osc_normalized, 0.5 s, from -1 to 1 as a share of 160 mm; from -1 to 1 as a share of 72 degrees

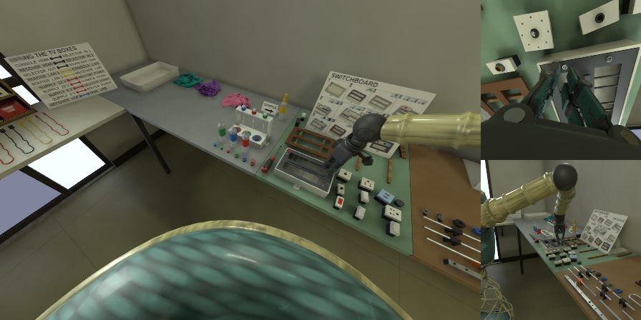R 627 -210 59, 9 9 -99, -74 68 -1, 15. Base. Camera 123 23 602, 60 20 -77, 31 -95 0

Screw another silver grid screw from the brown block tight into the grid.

[-0.099, 0.025, 0.001, 0.003, 0.002, 0.705, 0.74, 0.000, 0.000, 0.000]
